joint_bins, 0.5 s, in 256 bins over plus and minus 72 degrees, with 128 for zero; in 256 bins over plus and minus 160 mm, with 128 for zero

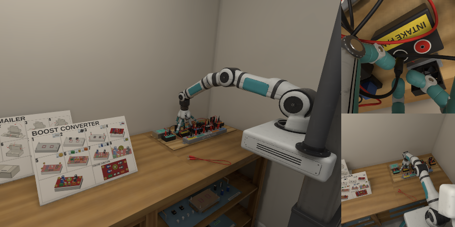R joints 2 72 48 -9 56 -2, 796 -55 71, 7 -14 -99, 99 9 5, 22, tips 0 -20 133, 115 -37 127, 11 15 133, -11 15 133, -113 -37 129. Torso joints 814. Base. Camera -201 865 570, 76 -59 -28, -61 -79 4

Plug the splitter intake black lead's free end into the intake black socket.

128 128 127 128 129 128 34 128 129 128 127 128 129 128 128 128 128 128 128 128 128 128 128 128 128 128
